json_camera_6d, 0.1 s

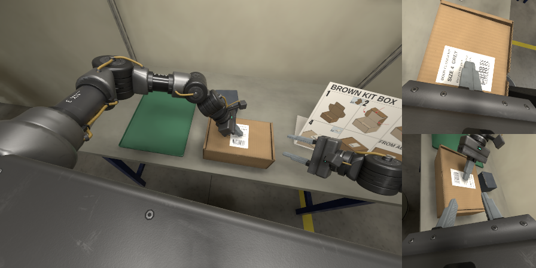R 295 39 534, -61 -27 74, 12 -96 -24, 50. L 164 -3 682, 63 49 60, -17 84 -52, 0. Base. Head 14 59. Camera 699, 0 -52 -85
{"right": {"position": [0.295, 0.039, 0.534], "rotation": [-0.781, 0.057, -0.623, 0.123, -0.962, -0.243], "gripper": 0.050}, "left": {"position": [0.164, -0.003, 0.682], "rotation": [0.755, -0.226, -0.615, -0.169, 0.840, -0.516], "gripper": 0.000}, "base": [0.000, 0.000, 0.000], "head": [0.237, 1.022]}

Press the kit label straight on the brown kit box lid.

{"right": {"position": [0.295, 0.039, 0.532], "rotation": [-0.781, 0.056, -0.622, 0.123, -0.962, -0.242], "gripper": 0.050}, "left": {"position": [0.164, -0.002, 0.683], "rotation": [0.755, -0.225, -0.615, -0.171, 0.839, -0.516], "gripper": 0.005}, "base": [0.000, 0.000, 0.000], "head": [0.235, 1.022]}
